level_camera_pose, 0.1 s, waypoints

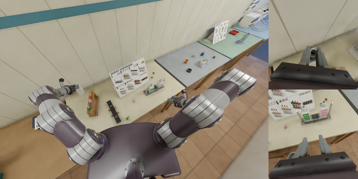R 323 686 373, -33 69 64, 89 0 46, 38. L -567 701 523, 4 61 79, 100 0 -4, 23. Base. Camera 1712, 0 82 57, 100 0 0
R581671343467569564589500546038 L358675381504561579600500496023 B500500500

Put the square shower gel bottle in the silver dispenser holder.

R581671343466570563589500547038 L359670380495561579600500506001
